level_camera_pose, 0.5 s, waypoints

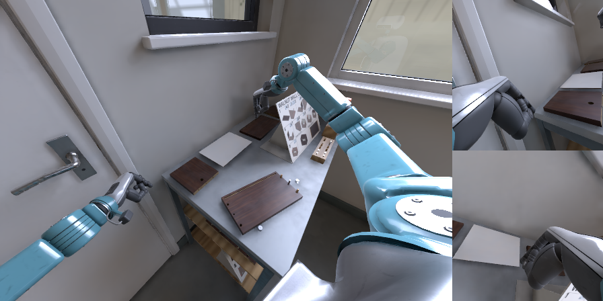R 131 288 587, -8 99 -7, -40 3 92, 0, tips 21 45 80, 17 48 125, 7 43 74. L -270 429 329, 34 77 53, 30 44 -84, 0, tips 21 -44 80, 17 -48 125, 6 -43 74. Base. Head -35 39. Camera 1300, 0 63 77, 100 0 0
R533572397492599493460503592000t500500500i500500500m500500500 L433607332534577553530544416000t500500500i500500500m500500500 B500500500 E500500

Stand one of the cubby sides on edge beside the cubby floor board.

R506585394489599488472509596000 L438618354544571555549532419000t501499501
